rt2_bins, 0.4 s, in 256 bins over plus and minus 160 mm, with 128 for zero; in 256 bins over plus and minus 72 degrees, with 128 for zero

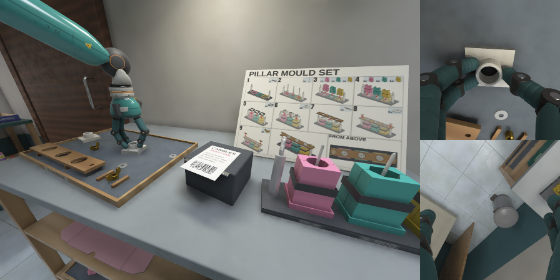R 331 -336 316, 0 0 -100, 42 91 0, 126, tips 0 -75 146, 12 74 147, -12 74 147. L 343 532 36, 0 0 -100, 54 -84 0, 25, tips 0 22 146, 12 -21 147, -12 -20 147. Base. Head 40 22. Camera 179 60 220, 71 60 -37, 64 -76 0

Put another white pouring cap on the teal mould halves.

0 128 128 128 128 128 128 0 128 128 128 128 128 128 128 128 128 129 126 132 128 128 128 238 128 124 127 128 132 127 128 132 127 128 128 128 128 128
